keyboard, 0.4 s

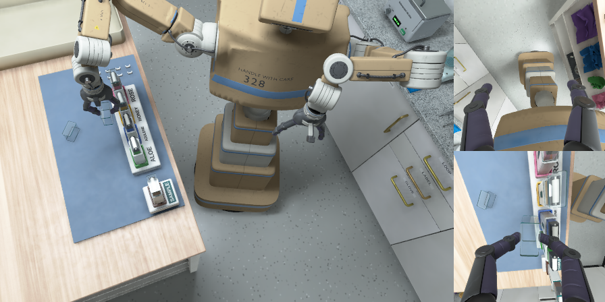R -307 1037 576, 0 100 1, 98 0 21, 25, tips 0 -21 145, 0 21 146. L 322 959 482, 0 100 0, -100 0 6, 126, tips 0 75 146, 0 -74 147. Base. Camera 1269, 9 91 40, 100 -10 0

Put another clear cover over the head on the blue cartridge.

R> d45 r8 s2 q6 x15
